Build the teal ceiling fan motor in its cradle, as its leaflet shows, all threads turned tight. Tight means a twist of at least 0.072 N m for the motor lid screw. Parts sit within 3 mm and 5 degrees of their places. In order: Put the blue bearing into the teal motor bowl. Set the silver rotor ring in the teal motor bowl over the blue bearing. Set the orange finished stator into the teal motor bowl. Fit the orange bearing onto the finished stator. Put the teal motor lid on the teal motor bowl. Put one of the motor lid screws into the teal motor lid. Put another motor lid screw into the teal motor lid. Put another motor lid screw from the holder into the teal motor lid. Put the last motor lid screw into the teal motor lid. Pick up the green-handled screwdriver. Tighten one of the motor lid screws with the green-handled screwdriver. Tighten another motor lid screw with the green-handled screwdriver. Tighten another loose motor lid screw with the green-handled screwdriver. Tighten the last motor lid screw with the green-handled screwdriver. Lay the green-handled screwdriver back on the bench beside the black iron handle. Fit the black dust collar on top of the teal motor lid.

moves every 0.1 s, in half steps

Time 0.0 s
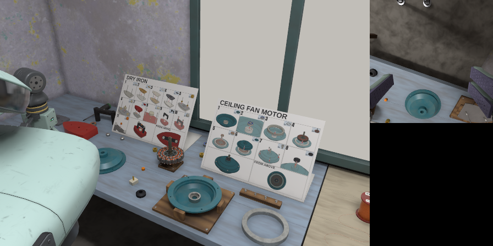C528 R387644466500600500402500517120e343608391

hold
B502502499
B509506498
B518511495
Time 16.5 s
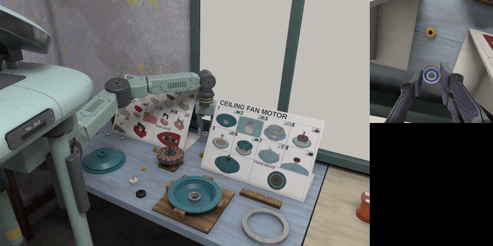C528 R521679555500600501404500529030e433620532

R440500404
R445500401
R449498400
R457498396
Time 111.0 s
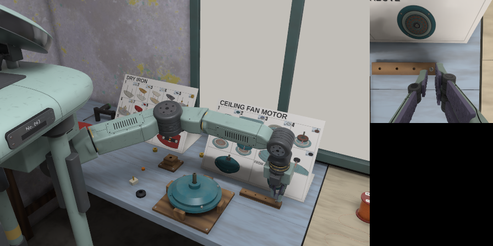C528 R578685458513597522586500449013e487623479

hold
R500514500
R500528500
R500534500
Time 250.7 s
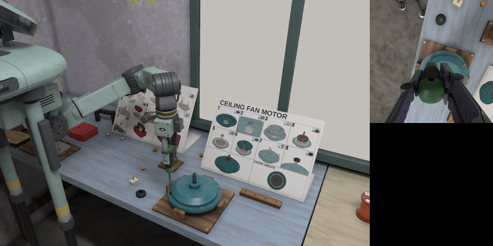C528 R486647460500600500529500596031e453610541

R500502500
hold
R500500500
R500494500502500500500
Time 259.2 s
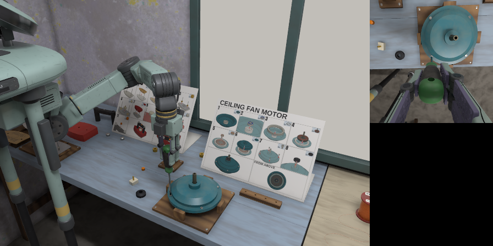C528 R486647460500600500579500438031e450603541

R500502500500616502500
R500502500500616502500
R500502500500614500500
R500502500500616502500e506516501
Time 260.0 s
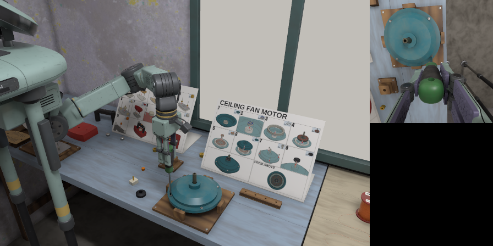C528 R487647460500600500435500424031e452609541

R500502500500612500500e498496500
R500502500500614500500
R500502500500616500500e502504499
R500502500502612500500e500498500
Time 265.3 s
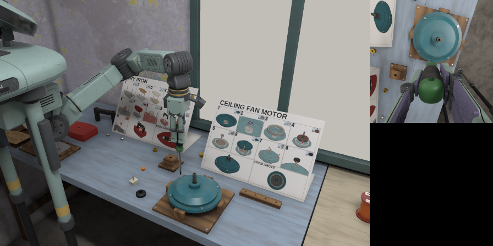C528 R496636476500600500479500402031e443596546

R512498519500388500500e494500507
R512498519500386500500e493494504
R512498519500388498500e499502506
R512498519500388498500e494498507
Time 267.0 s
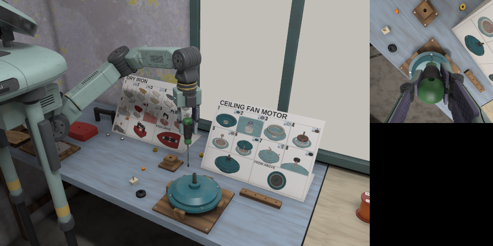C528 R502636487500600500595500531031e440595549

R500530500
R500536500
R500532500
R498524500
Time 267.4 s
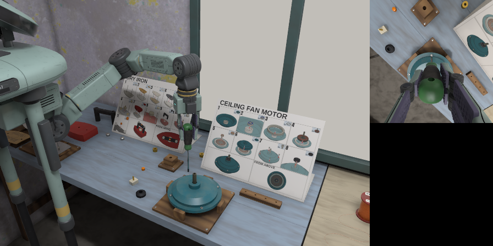C528 R502642486500600500595500531031e440597550

R500518500
R500514500
R500512500500508500500
R500508500500546500500
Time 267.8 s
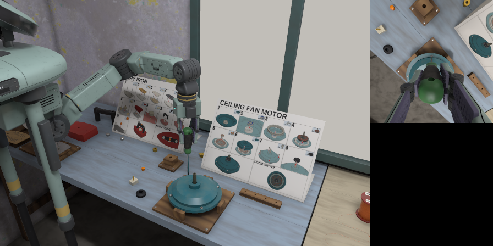C528 R502646486500600500596500529031e440599551

R500504500500590500500
R500504502500614500500e517538506
R501504502500618500500
R501504502500618502500
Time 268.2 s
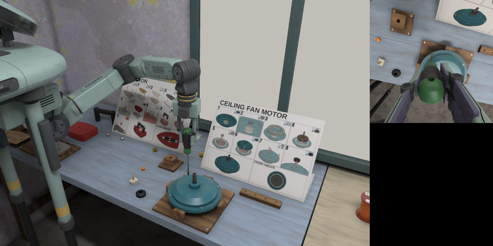C528 R502646487500600500592500461031e443605552

R500502500500622502500
R500502500500620500500
R500502500500620500500e502506500
R500502500500620500500
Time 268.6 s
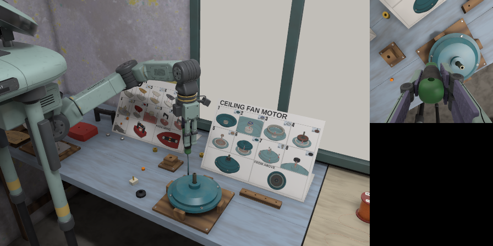C528 R502646487500600500532500405031e445609552

R500502500500620502500e500496498
R502502500500620502500e500496498
R500500500500618502500
R500500500500620500500e502504499
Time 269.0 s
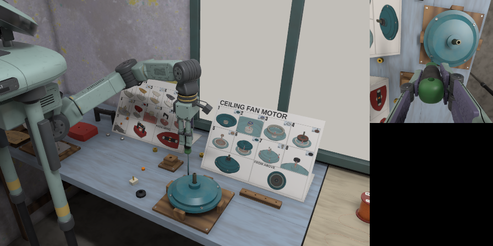C528 R502646487500600500451500413031e445609552

R500500500502618500500e500498498
R500500500500618500500
R500500500501620502500e500496498
R500500500501618502500
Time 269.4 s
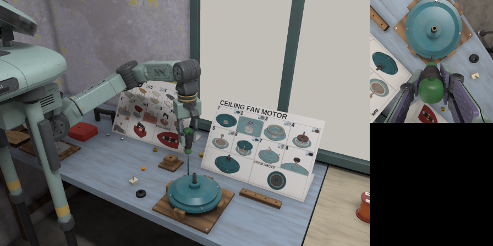C528 R502646487500600500403500478031e445609552

R500500500502620500500e500498498
R500500500502618500500e499492498
R500500500502620500500
R500500500502618500500e502506499
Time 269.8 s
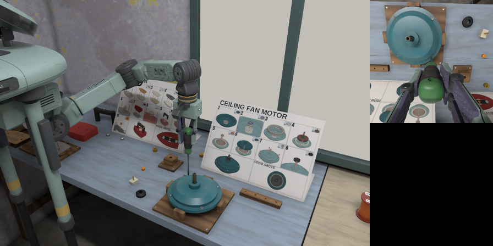C528 R502646486500600500419500558031e445609552

R500500500502618500500e499496498
R500500500500618500500
R500500500500610500500e500500500
R500500500502570500500
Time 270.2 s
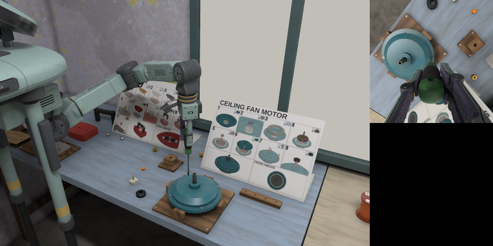C528 R502646486500600500487500599031e445610552

R500500500502530500500
hold
hold
R500494502
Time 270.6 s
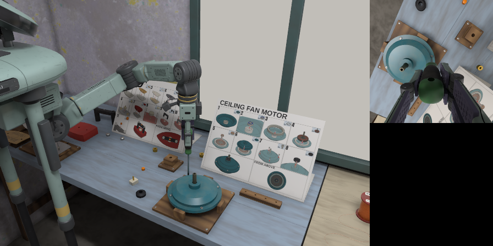C528 R502646486500600500500500600031e445610552

R500488502500492498500
R500488502500452498500
R500494500500406500500
R500500500500380500500
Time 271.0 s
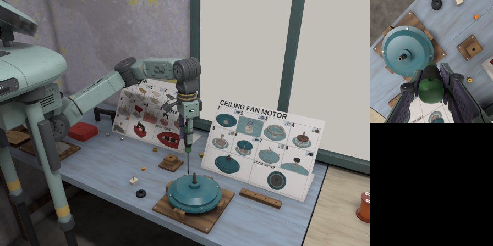C528 R502645487500600501458499591031e444606552

R500500498500378500500e485462496
R500500500500376500500
R500498500499376498500
R500500500499374498500e494490500
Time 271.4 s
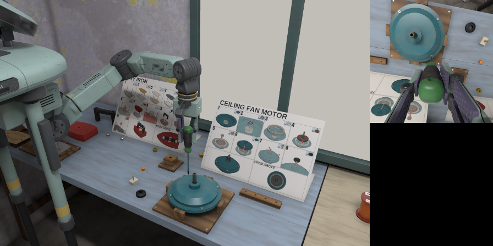C528 R502645487500600501403500525031e441599551

R500498500500376500500e500502502
R502500500500378500500e504508501
R500500500500376500500
R498500500500376500500e500502502
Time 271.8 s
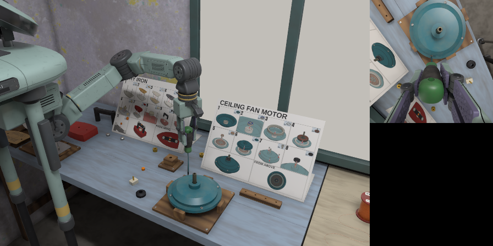C528 R502645487500600500418500443031e441599551

R500498502500374500500e498498501
R500500502500376500500e503510503
R500500502500376498500e498498501
R498498500500376498500e501506502
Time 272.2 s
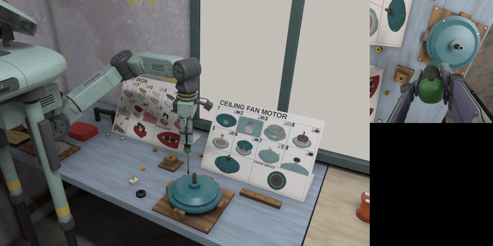C528 R502645487500600501490501400031e441599551

R500500500500374500500
R500500498500374500500e500502500
R500500500500376500500e498498500
R498498500500374500500e501506502
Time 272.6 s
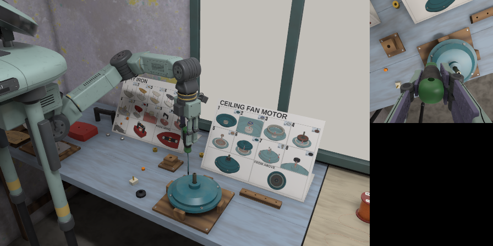C528 R502645487500600500571500430031e441599551

R500498500500374500500e498498501
R500500498500378500500e502504500
R500502500500384500500e500500500
R500508500500424500500
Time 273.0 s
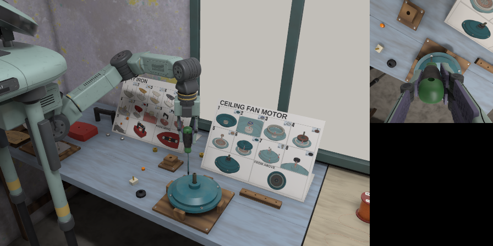C528 R502645487500600500600500504031e441599551

R500512500500478500500
R500510500500542500500
R500504502500592500500e513532507
R500502500500620500500
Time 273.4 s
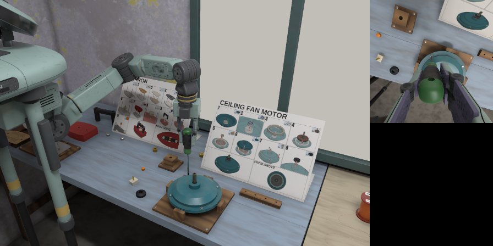C528 R502646487500600500595500468031e442602552

R500502500500624500500e510524502
R500502500500624500500
R500502500500626500500
R502502500500624502500
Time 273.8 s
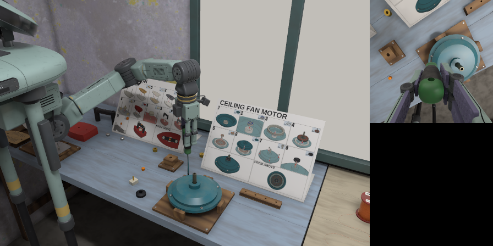C528 R502646487501600500537500407031e444607552

R502502500500624502500e504510501
R500502500500626500500
R500502500500624500500e502504500
R500502500500626502500e498496500
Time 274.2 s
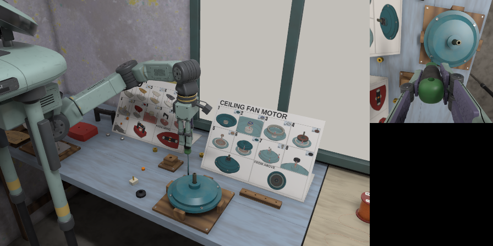C528 R502646487500600500452500412031e445609552

R500502500500624502500
R500502500500626500500e502504500
R500502500502624500500e500498498
R500502500501624502500
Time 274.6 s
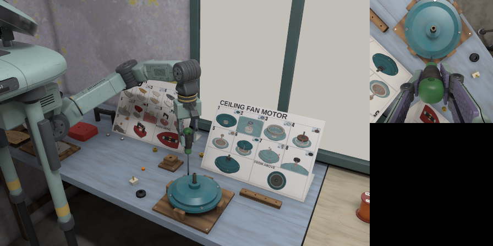C528 R502646486500600500402500481031e445609552

R500502500502626500500e498496500
R500502500502624500500
R500502500500624500500e500500500
R500502500502622500500e499492498
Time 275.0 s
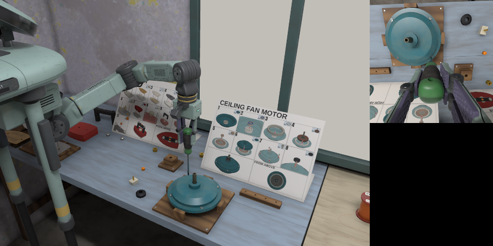C528 R502646486500600500422500563031e445610552

R500502500502626500500
R500502500502626500500e500500500
R500502502500616500500e498494500
R500502502500578500500
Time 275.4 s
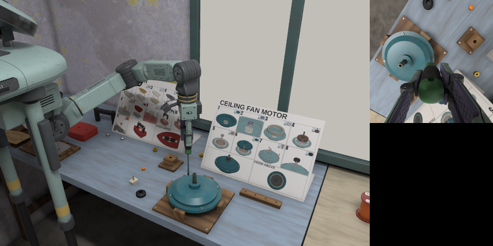C528 R502646486500600500494500600031e445609552

hold
hold
hold
R500494500502500500500
R502488500502492500500
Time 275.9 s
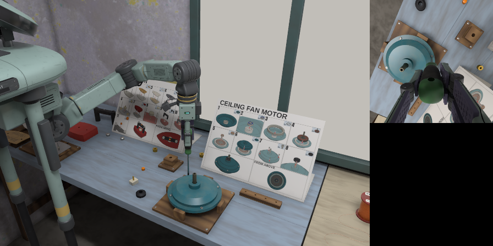C528 R502646486500600500501500600031e444609552

R502488500502452500500
R500494498500406500500
R500498498500380498500
R500500500500376498500
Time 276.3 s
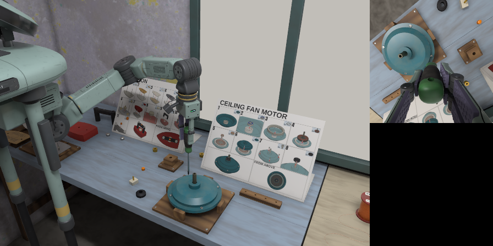C528 R502645486500600501449499586031e443604551

R500500500498376500500
R500500502498374500500e492486500
R500498500500376500500
R500500500500378500500e500498500
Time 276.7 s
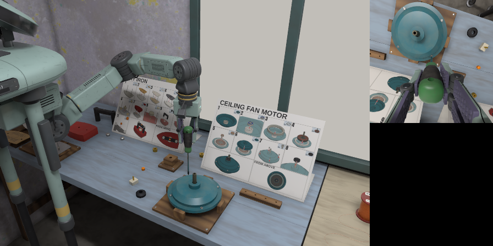C528 R502645486500600500401500516031e441599551

R500498500500376498500e500500502
R500500502500374498500e501506502
R500500502500376500500e500500500
R500500500500376500500e498496500
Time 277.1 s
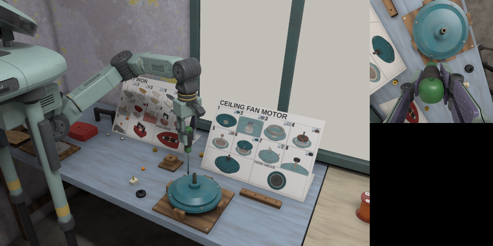C528 R502645487500600500425500434031e441600551

R500500500500376500500e500498500
R500500500500374500500e498500501
R500498500500376500500e500504502
R500498500500376500500
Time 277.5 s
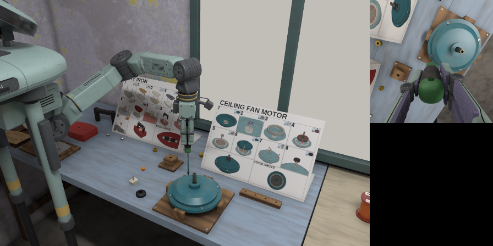C528 R502645487500600500502500400031e441600551

R498498500500376498500e500500502
R498500500500376498500e498498501
R500502500500376500500e503510503
R500500500500376500500e500498498
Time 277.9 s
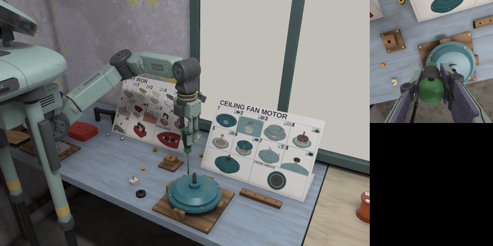C528 R502645487500600500578500437031e441599551

R500498500500374500500e504506501
R498500500500384500500e498498500
R500508498500426500500
R500514500500478500500
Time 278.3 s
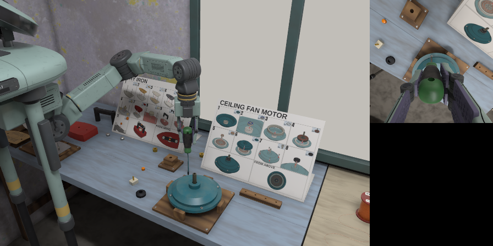C528 R502645487500600501600500508031e441599551

R500510500500544500500
R500504502500592500500
R500502500500618500500
R502502500500626502500
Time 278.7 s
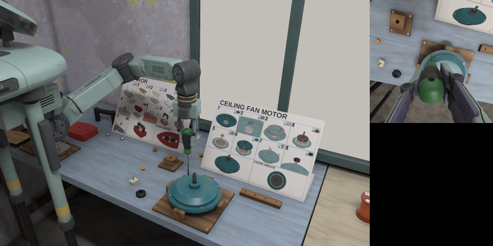C528 R502646487500600501591500459031e442603552

R502502500500626502500
R500502502500626500500
R500502502500626500500
R500502502500626500500e504510501
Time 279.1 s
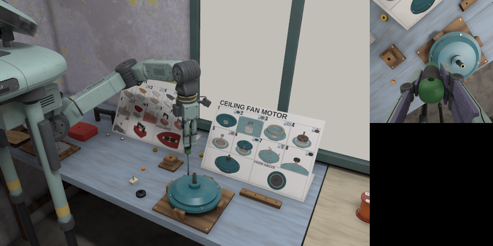C528 R502646487501600500526500404031e444609552

R502502500500626502500e500496498
R502502500500624500500
R500502500502626500500e500496498
R500502498502624500500
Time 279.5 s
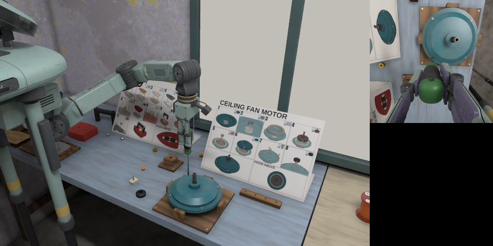C528 R502646487500600500442500418031e445609552

R500502500502624500500e505506497
R502502500500622502500e500496498
R500502500500624502500
R500502500500626500500e498496500
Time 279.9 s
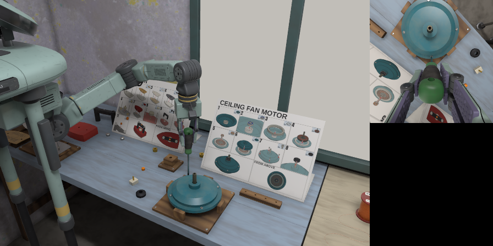C528 R502646487500600500400500492031e445609552

R500502500502626500500e499496498
R500502500502622500500
R500502500502626500500e502502499
R500502500500624500500e500498500
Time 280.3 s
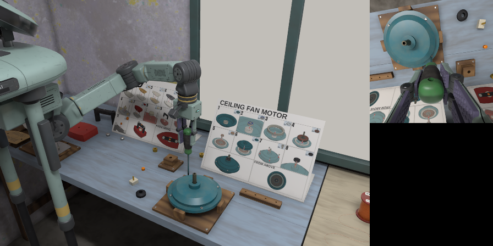C528 R502646486500600500430500572031e445610552

R500502500500624500500
R500502500500616500500e499492498
R500502500502574500500
R500502500500530500500
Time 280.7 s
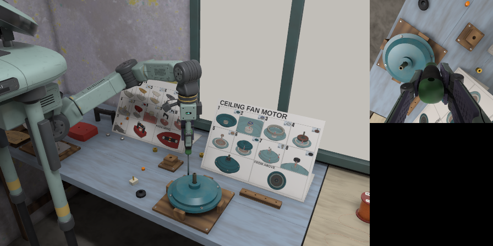C528 R502646486500600500498500600031e445608552

hold
R500502500500500500500
R500500500
R500494500
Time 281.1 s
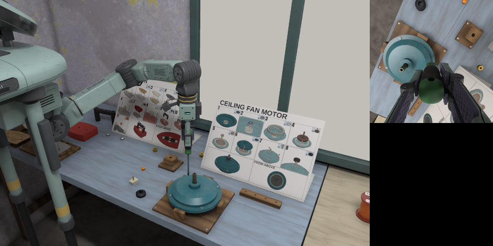C528 R502646486500600500500500600031e444608552

R500488500500492500500
R500488500502452499500
R500494498502406499500
R500498500500380500500
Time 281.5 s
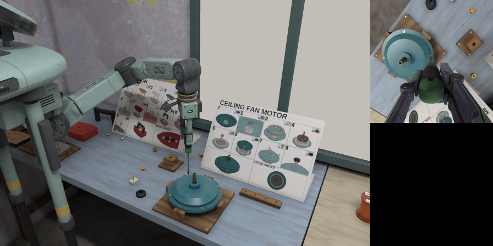C528 R502645486500600501469499595031e444605551

R500500500498376500500
R502500500498374500500
R500500500500376500500e494486499
R500498502500376500500
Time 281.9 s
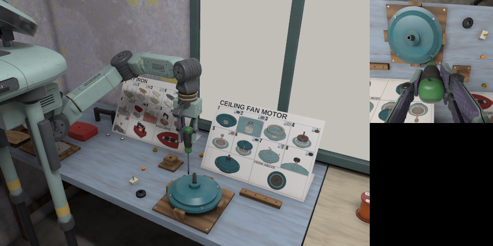C528 R502645486500600500407500537031e441600551

R500500500500376500500e500502500
R500500500500378500500e498498500
R500500500500374498500e504508501
R500498502500376498500
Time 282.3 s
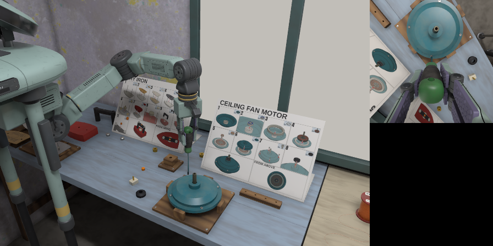C528 R502645487500600500412500452031e441599551

R500498500500376500500e500500500
R500498500500378500500e500500500
R500500500500374500500e504508501
R498500501500374500500e500500502
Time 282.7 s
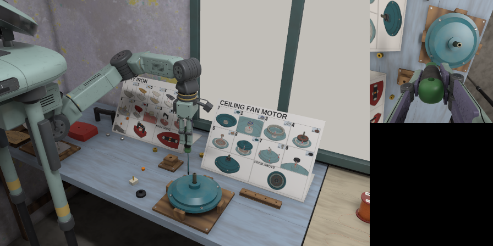C528 R502645487500600500480500402031e441599551

R498500500500374500500e502504500
R500500500500376500500e500500500
R500500500500374500500e498496500
R500500500500374500500e498498500
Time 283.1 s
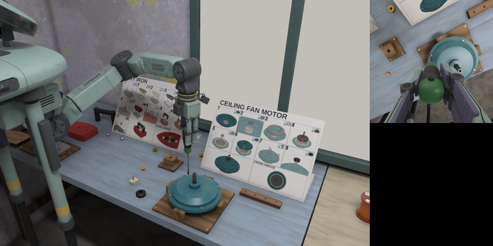C528 R502645487500600500563500422031e441599551

R498500500500376500500e498498500
R500500498500374500500e502504500
R500500500500382500500
R500506500500422500500
